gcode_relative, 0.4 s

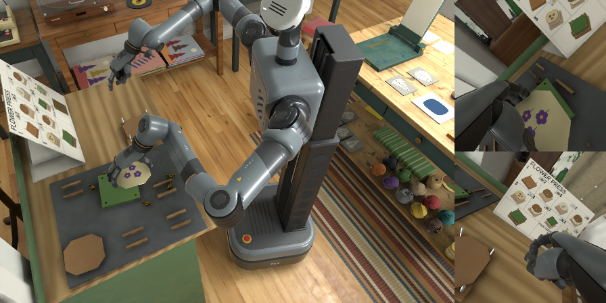R 601 -282 156, 1 1 -100, 97 26 1, 0, tips 35 77 94, 30 110 120, 6 40 65, -13 37 60. L 583 119 90, -2 5 -100, -98 -22 1, 96, tips 17 19 118, 30 -112 121, 6 -113 120, -18 -109 120. Base. Camera 363 832 1046, -10 -62 -78, -99 15 0

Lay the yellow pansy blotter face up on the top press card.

T2 G91 G1 X-1.6 Y-68.4 Z0.8 A0.0 B-0.4 C-21.1 S96.0
